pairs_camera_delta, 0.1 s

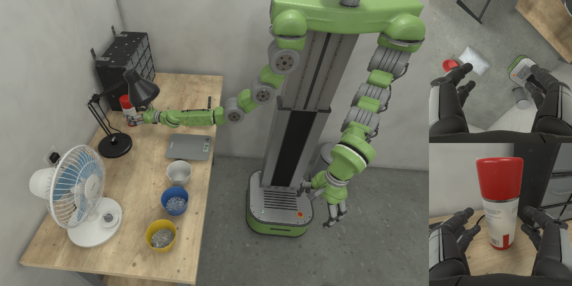R -435 -162 1360, -92 -16 36, 37 -68 63, 86, tips 18 -54 147, 18 48 147, -18 48 147, -18 -48 147. L 317 197 786, -4 68 73, -49 -65 58, 101, tips 18 60 147, 18 -57 147, -18 -57 147, -18 57 147. Camera 968, 0 -68 -73

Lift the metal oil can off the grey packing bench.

R: position x=-14 y=-1 z=+7 rotation rx=-0.1 ry=+0.1 rz=-0.2 grip=-18 thumb thumb_x=+0 thumb_y=+9 thumb_z=+0 index index_x=+0 index_y=-11 index_z=+0 middle middle_x=+0 middle_y=-11 middle_z=+0 ring ring_x=+0 ring_y=+11 ring_z=+0 | L: position x=-7 y=-8 z=+4 rotation rx=-1.1 ry=+3.2 rz=+5.2 grip=+3 thumb thumb_x=+0 thumb_y=+0 thumb_z=+0 index index_x=+0 index_y=-4 index_z=-1 middle middle_x=+0 middle_y=-4 middle_z=-1 ring ring_x=+0 ring_y=+4 ring_z=-1
